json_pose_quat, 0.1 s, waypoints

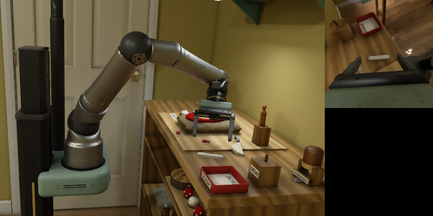R 463 -211 70, -26 -63 -73, -92 38 0, 106. Camera 75 -1113 404, 22 94 -25, 98 -21 7
{"arm": {"position": [0.463, -0.211, 0.070], "rotation": [0.306, 0.517, -0.773, 0.205], "gripper": 0.106}}

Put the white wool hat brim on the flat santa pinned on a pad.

{"arm": {"position": [0.456, -0.229, 0.036], "rotation": [0.305, 0.517, -0.773, 0.205]}}
